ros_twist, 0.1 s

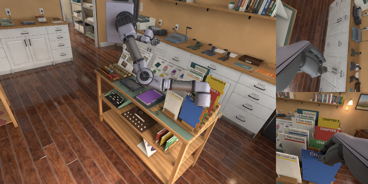R 517 -422 258, -12 53 -84, 83 52 22, 0, tips 15 42 124, 21 53 125, 5 54 125, -12 41 58, -27 39 54. L 403 513 354, 94 30 -19, 33 -57 75, 13, tips 15 -33 125, 22 -61 125, 5 -60 126, -11 -40 66, -27 -38 59. Base. Camera 62 -1238 867, 8 82 -56, 100 -4 8

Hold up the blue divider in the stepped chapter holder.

right_twist: {linear: {x: -0.107, y: -0.105, z: 0.094}, angular: {x: -0.13, y: 0.15, z: 0.12}}
right_gripper: {position: 0.000}
right_thumb: {thumb_x: 0.006, thumb_y: 0.023, thumb_z: -0.019}
right_index: {index_x: -0.005, index_y: -0.010, index_z: -0.005}
right_middle: {middle_x: 0.000, middle_y: -0.011, middle_z: -0.006}
right_ring: {ring_x: 0.000, ring_y: 0.000, ring_z: 0.000}
right_little: {little_x: -0.001, little_y: 0.005, little_z: -0.014}
left_twist: {linear: {x: 0.000, y: 0.000, z: 0.000}, angular: {x: 0.00, y: 0.00, z: 0.00}}
left_gripper: {position: 0.013}
left_thumb: {thumb_x: 0.000, thumb_y: 0.000, thumb_z: 0.000}
left_index: {index_x: 0.000, index_y: 0.000, index_z: 0.000}
left_middle: {middle_x: 0.000, middle_y: 0.000, middle_z: 0.000}
left_ring: {ring_x: 0.000, ring_y: 0.000, ring_z: 0.000}
left_little: {little_x: 0.000, little_y: 0.000, little_z: 0.000}
cmd_vel: {linear: {x: 0.000, y: 0.000}, angular: {z: 0.00}}
